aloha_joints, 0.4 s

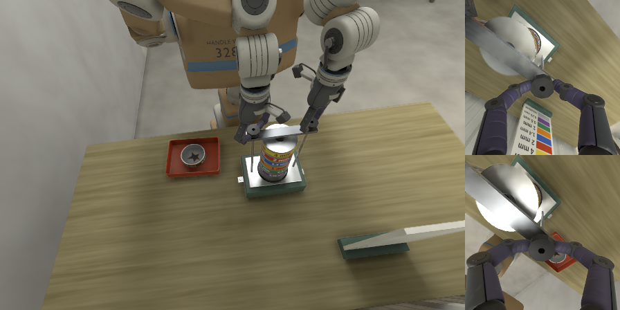R joints 133 -4 -118 79 -68 46 -131, 408 -74 305, 0 1 -100, 53 -85 -1, 28, tips 0 -23 129, 0 21 130. L joints 136 -7 -127 71 -63 55 109, 430 80 321, 0 0 -100, -53 85 0, 27, tips 0 22 145, 0 -22 146. Torso joints 466. Base. Camera 720 -190 774, -49 8 -87, 27 96 -6
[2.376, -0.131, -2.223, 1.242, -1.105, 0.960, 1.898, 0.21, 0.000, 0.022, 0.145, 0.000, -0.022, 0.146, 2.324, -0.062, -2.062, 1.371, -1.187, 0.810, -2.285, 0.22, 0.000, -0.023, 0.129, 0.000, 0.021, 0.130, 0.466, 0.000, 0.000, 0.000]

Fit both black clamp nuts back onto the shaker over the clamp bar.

[2.440, -0.147, -2.347, 1.314, -0.871, 1.018, 1.138, 0.10, 0.000, 0.004, 0.138, 0.000, 0.005, 0.135, 2.305, -0.058, -2.037, 1.359, -1.226, 0.790, -1.394, 0.10, 0.000, -0.012, 0.124, 0.000, 0.003, 0.121, 0.465, 0.000, 0.000, 0.000]
